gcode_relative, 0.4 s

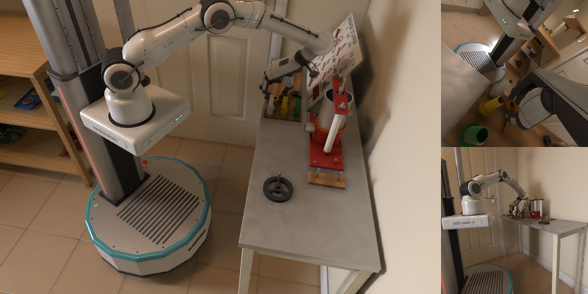R 407 480 790, -4 10 -99, -91 -42 0, 25, tips 21 42 176, 34 90 178, 9 87 177, -14 58 84, -30 58 76. Base. Camera 840 -543 1594, -40 57 -71, 82 57 -1

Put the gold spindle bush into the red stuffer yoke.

G91 G1 X0.5 Y-0.2 Z10.0 A0.0 B0.0 C0.0 S10.3
M100 (thumb) 1.3 4.8 -1.2
M100 (index) -0.3 -3.0 -0.8
M100 (middle) 0.1 -1.8 0.0
M100 (ring) -0.3 1.6 -4.4
M100 (little) -0.6 1.1 -3.0
